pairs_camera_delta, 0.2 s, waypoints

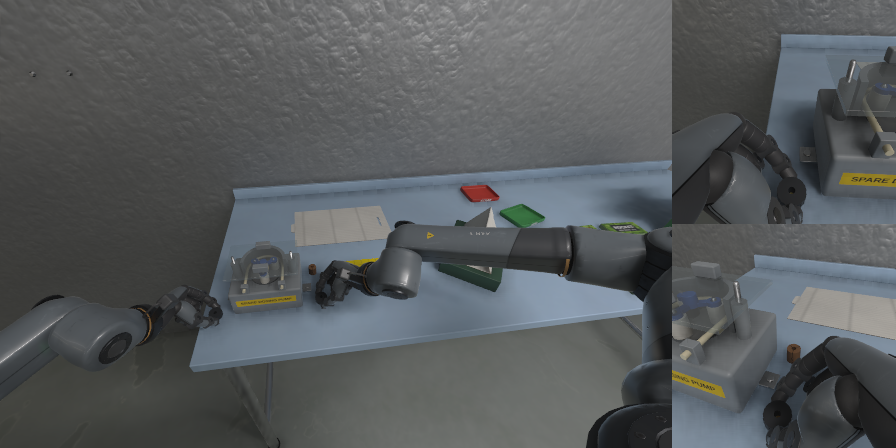R -28 167 624, -54 74 40, -16 -56 81, 8, tips 14 29 123, 25 64 124, 6 44 69, -13 40 60. L -269 195 592, 54 51 67, 46 49 -74, 8, tips 15 -29 123, 25 -63 124, 6 -44 69, -13 -41 61. Base. Head -14 39. Camera 1404, 0 -78 -63

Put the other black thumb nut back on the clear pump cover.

R: position x=+0 y=-36 z=-29 rotation rx=+0.2 ry=+0.2 rz=+0.0 grip=-8 thumb thumb_x=+6 thumb_y=+11 thumb_z=-3 index index_x=-1 index_y=-12 index_z=-3 middle middle_x=+0 middle_y=+0 middle_z=-1 ring ring_x=+0 ring_y=+1 ring_z=-3 | L: position x=+0 y=-36 z=-30 rotation rx=+0.2 ry=+0.1 rz=+0.0 grip=-8 thumb thumb_x=+3 thumb_y=-7 thumb_z=-1 index index_x=-1 index_y=+6 index_z=-2 middle middle_x=+0 middle_y=+0 middle_z=-2 ring ring_x=+0 ring_y=+0 ring_z=-3 | base forward=+0 left=+0 turn_left=+0.0 | head pan=+0.8 tilt=-0.1
